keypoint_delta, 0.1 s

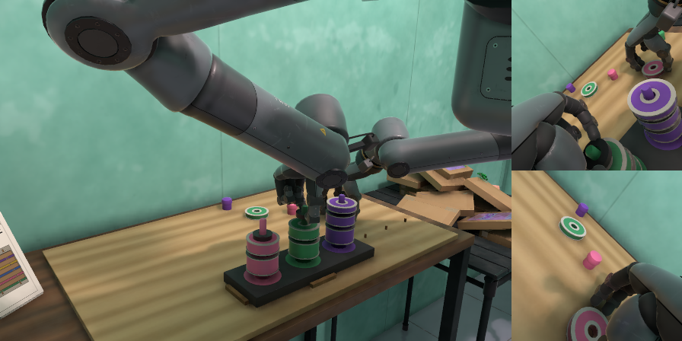R 195 414 970, 0 100 1, -72 0 69, 58, tips 17 9 124, 27 84 125, 6 82 125, -13 40 66. L 87 327 745, 7 100 2, 34 0 -94, 16, tips 17 -24 108, 26 -67 109, 6 -45 64, -13 -42 57. Camera 447, 0 31 95, 100 0 0

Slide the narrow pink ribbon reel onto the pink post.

R501504500494499504504499495t499503500i500496500m500494500r500500500 L500512500495500514505500486t500494497i500507497m500500500r500500500
